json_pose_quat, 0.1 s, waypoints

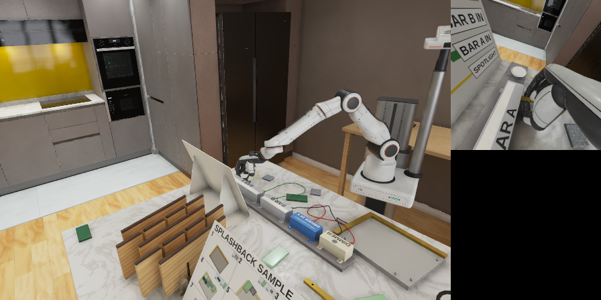R 527 -595 27, 29 -16 -94, -39 -92 4, 1, tips 21 50 154, 26 80 157, 9 64 89, -14 61 79, -32 59 72. Base. Camera 1623 164 795, -72 -57 -40, -60 80 -4
{"arm": {"position": [0.527, -0.595, 0.027], "rotation": [0.051, 0.966, -0.194, 0.161], "gripper": 0.001, "thumb": [0.021, 0.050, 0.154], "index": [0.026, 0.080, 0.157], "middle": [0.009, 0.064, 0.089], "ring": [-0.014, 0.061, 0.079], "little": [-0.032, 0.059, 0.072]}, "base": [0.000, 0.000, 0.000]}

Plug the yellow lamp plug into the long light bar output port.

{"arm": {"position": [0.526, -0.594, 0.030], "rotation": [0.051, 0.968, -0.187, 0.159], "gripper": 0.005, "thumb": [0.022, 0.047, 0.154], "index": [0.026, 0.082, 0.157], "middle": [0.009, 0.065, 0.088], "little": [-0.031, 0.060, 0.072]}}
